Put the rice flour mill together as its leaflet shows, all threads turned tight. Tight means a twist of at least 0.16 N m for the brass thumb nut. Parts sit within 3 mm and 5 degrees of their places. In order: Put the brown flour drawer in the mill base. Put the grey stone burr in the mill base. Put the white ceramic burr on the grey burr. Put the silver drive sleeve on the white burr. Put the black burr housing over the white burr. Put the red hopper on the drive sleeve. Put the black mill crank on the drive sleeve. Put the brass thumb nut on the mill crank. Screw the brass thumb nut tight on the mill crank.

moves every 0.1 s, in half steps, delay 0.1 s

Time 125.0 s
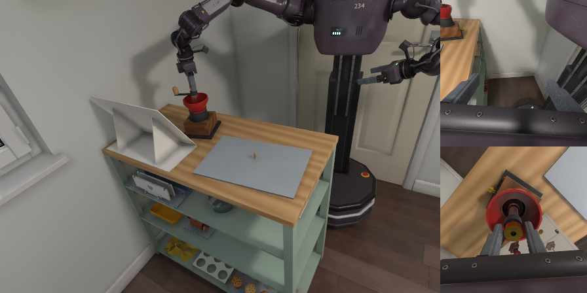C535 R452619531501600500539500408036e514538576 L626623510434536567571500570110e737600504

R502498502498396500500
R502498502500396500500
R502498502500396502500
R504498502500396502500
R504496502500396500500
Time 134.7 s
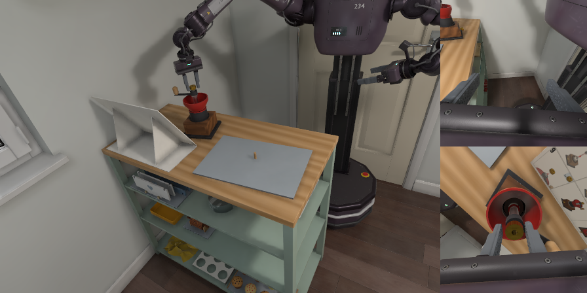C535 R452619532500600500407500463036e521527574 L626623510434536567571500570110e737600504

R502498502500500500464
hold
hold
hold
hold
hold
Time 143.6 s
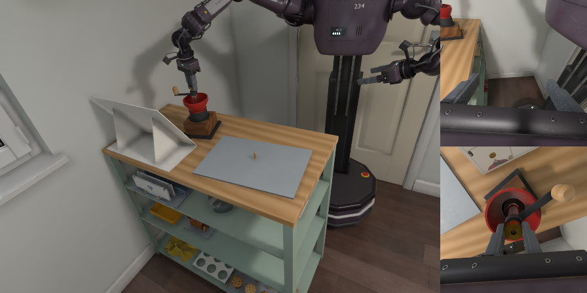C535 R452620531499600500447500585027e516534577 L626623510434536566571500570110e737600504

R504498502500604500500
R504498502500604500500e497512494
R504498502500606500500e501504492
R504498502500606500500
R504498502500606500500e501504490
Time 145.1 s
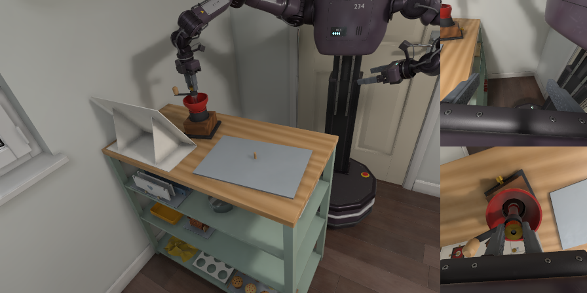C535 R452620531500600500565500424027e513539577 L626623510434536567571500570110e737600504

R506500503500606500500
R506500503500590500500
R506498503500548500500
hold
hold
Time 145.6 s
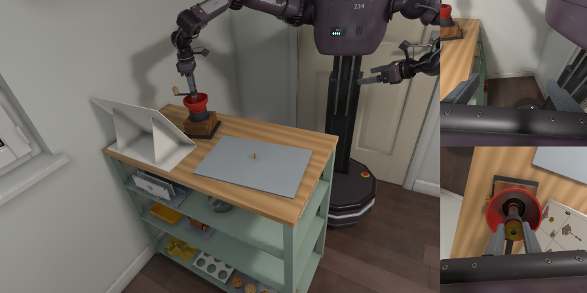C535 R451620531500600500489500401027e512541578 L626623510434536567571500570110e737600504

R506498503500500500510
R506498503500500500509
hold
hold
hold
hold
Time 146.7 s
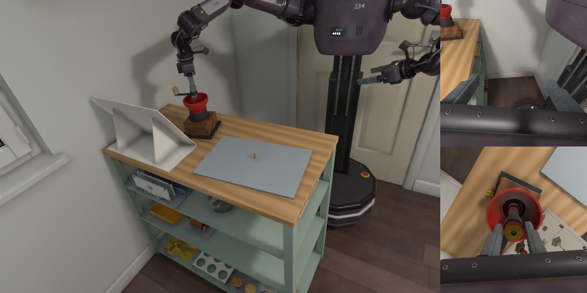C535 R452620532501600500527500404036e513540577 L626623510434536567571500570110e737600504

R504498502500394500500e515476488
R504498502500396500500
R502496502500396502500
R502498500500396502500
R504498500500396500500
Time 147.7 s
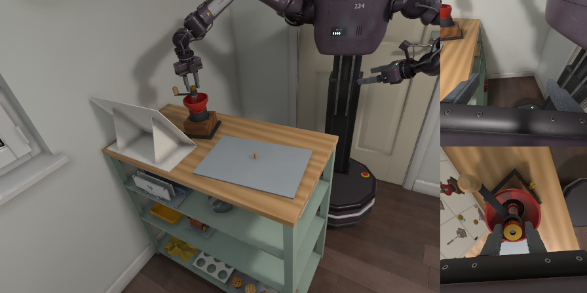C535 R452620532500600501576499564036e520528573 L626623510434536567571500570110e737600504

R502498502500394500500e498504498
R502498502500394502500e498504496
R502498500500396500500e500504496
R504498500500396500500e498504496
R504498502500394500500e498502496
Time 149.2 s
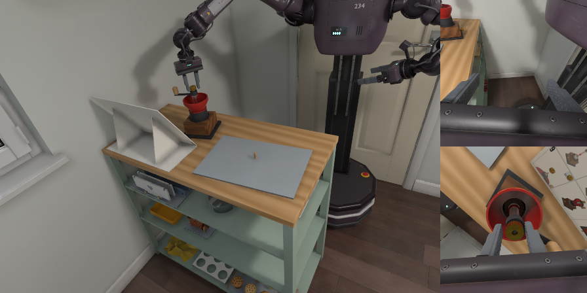C535 R452620532500600500406500465036e520528574 L626623510434536567571500570110e737600504

R502498502500500500493
hold
R502498502500502500493
R502498502500502500493
R504498502500500500493
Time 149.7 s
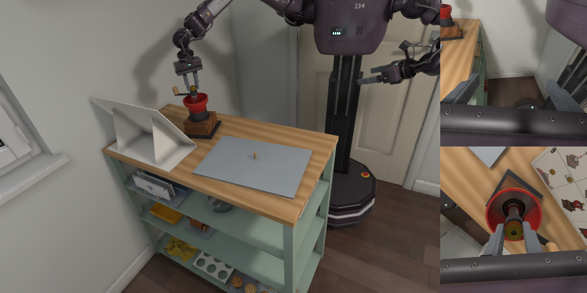C535 R452620531500600499407500464028e520528574 L626623510434536567571500570110e737600504

hold
hold
R504498502500500500493
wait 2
R504498502500544500500
R504498502500588500500
R504498502500602500500
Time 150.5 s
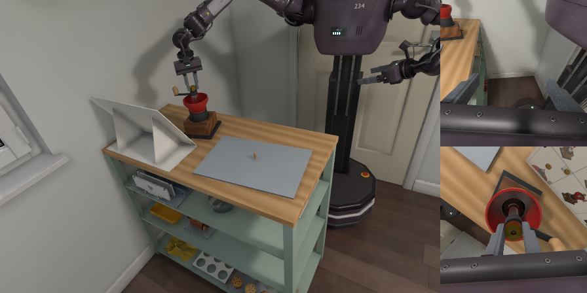C535 R452620531500600499401500486027e520528574 L626623510434536567571500570110e737600504

R504498502500602500500
R504498502500602500500e482526502
R504498502500604500500
R504498502500604500500
R504498502500602500500
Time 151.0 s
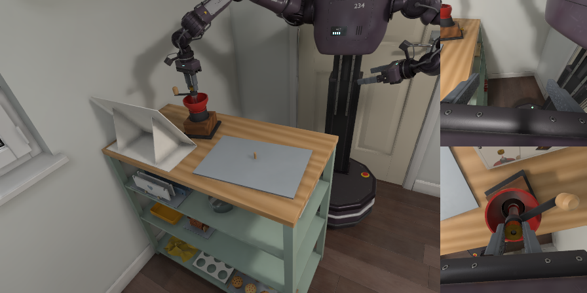C535 R452620531500600500433500575027e516533577 L626623510434536566571500570110e737599505

R504498502500602500500
R504498502500602500500
R504498502500602500500
R504498502500602500500
R504498502500604500500e499508490
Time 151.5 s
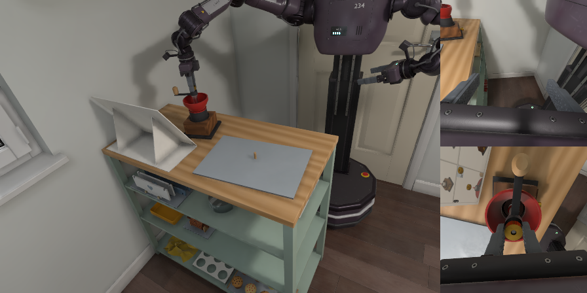C535 R452620531500600500524500597027e513538578 L626623510434536566571500570110e737599505

R504498502500604500500e503500488
R504498502500602500500e503500488
R504498502500602500500e503500488
R504498502500604500500
R504498502500602500500e501504490
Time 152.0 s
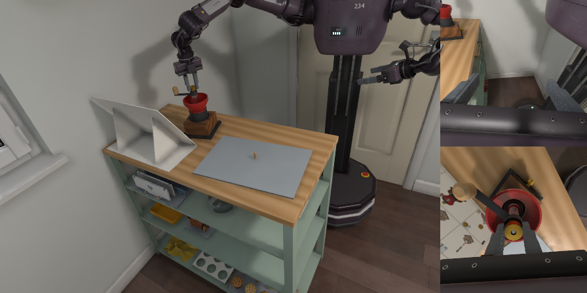C535 R452620531500600500594500534027e513538577 L626623510434536567571500570110e737600504

R506498503500602500500e503498492
R506498503500604500500e501502492
R506498503500604500500e499504492
R506498503500602500500e501502492
R504498502500594500500
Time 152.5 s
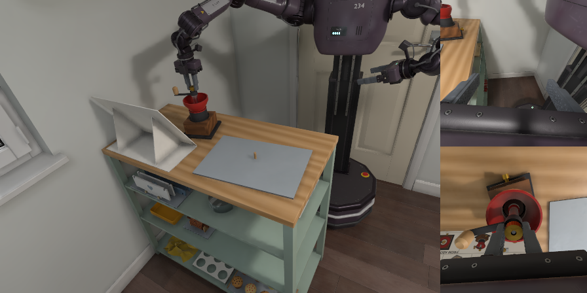C535 R452620532500600501581500441027e513539577 L626623510434536567571500570110e737600504

R504498500500584500500e501504490
R504498500500582500500
R504498502500582500500e500504496
R502498502498580500500
R502498502500574500500
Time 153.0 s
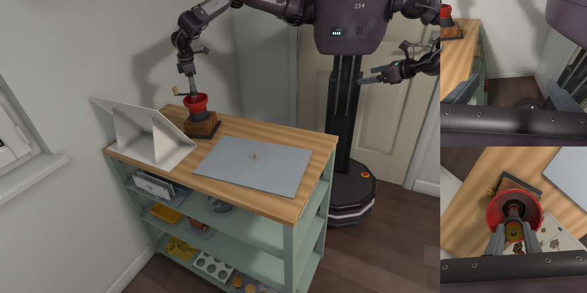C535 R452620531501600500515500401028e513539577 L626623510434536567571500570110e737600504

R502498502500546500500
hold
R504498502500504502500
hold
hold
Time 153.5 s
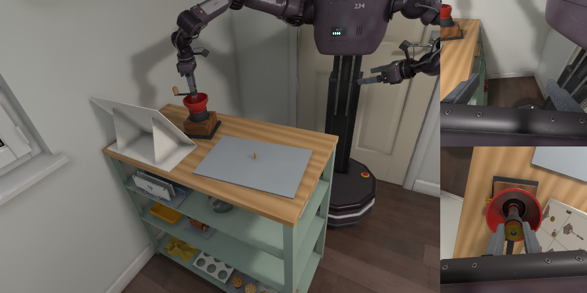C535 R452620531500600500487500401027e512541577 L626623510434536567571500570110e737600504

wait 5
R504498502500502500490
hold
R504498502500506500500
R504498502500512500500
R504498502500516500500
R504498502500516500500
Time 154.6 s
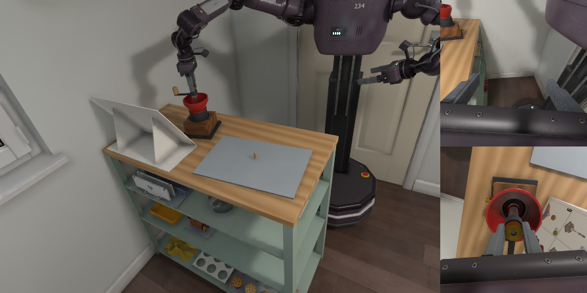C535 R452620531500600500482500402027e512541578 L626623510434536567571500570110e737600504

R502498502500510500500
hold
hold
R504498502500502500510
R504500502500502500509
hold
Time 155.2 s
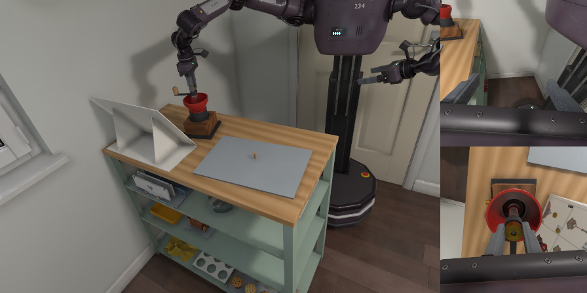C535 R452620531501600500476500403027e512541577 L626623510434536567571500570110e737600504

hold
R504498500
hold
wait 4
R504478502
R504458502500498500500e514478483
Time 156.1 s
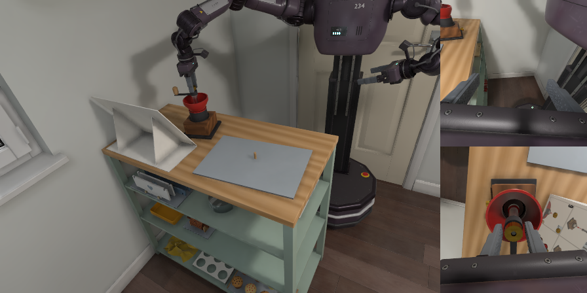C535 R452620531501600500476500403036e512541577 L626623510434536566571500570110e737600504

R504446500e521470478
R504442502
R504450502
R506462503500500500507
R517478508
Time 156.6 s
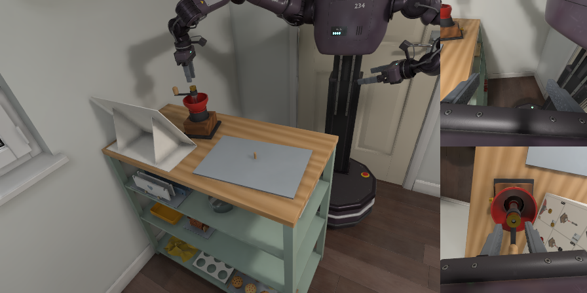C535 R452607531501600500477500403036e516535574 L626623510434536567571500570110e737600504

R534486516500500500522
R555486528e508464567
R570482536500500500520e515460580
R576486537e517468576
R569490534e510486568
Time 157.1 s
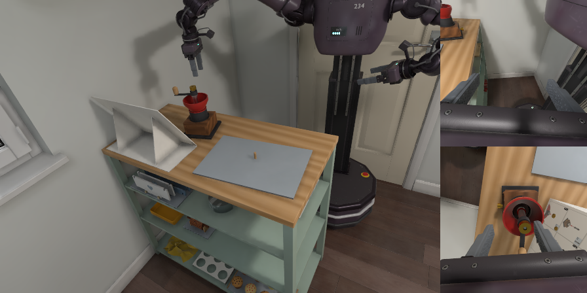C535 R462603536500600500477500403070e518527589 L626623510434536567571500570110e737600504

R551494526e498506552
R534496518e490516533
Re492512513
R506500505
hold
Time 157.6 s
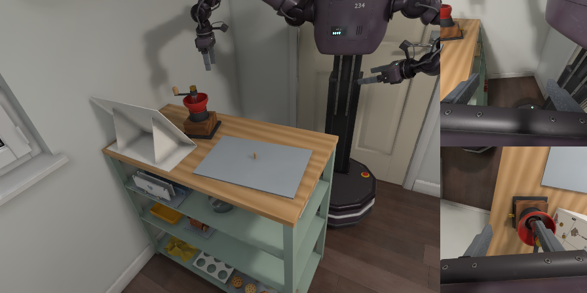C535 R474601542500600500477500403070e518528603 L626623510434536566571500570110e737600504

hold
hold
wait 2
R502498500
hold
hold
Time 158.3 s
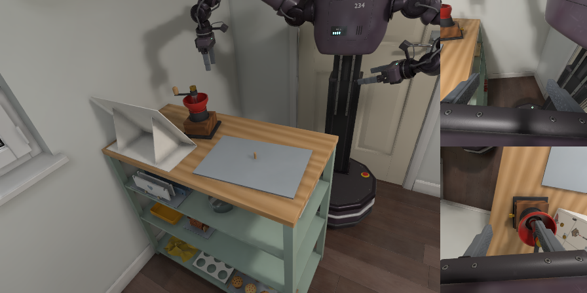C535 R474602542501600500477500403070e518528602 L626623510434536566571500570110e737600504

hold
hold
hold
hold
hold
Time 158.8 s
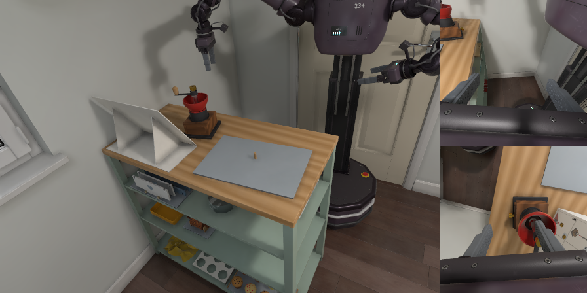C535 R474601542501600500477500403070e518528602 L626623510434536566571500570110e737600504

hold
hold
hold
hold
hold
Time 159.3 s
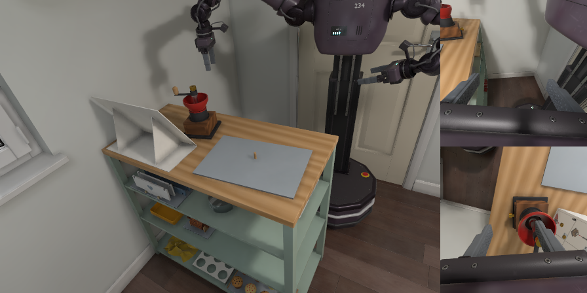C535 R474601542501600500477500403070e518528602 L626623510434536566571500570110e737600504

done
